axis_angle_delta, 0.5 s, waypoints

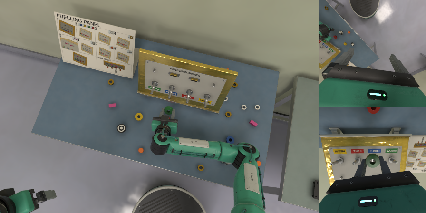R 609 -257 188, 64 -51 -57, 54 83 -13, 39. L 442 239 633, 0 0 -100, 0 100 0, 110. Base. Camera 371 -102 1324, 24 -11 -97, -42 -91 0

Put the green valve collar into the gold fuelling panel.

right position: 7.6 6.8 1.3; rotation: -0.31 -0.90 -0.30 18.2; gripper: 3.0
left position: 0.0 0.1 0.0; rotation: -0.27 -0.96 0.01 0.1
base: 0.0 0.0 0.0
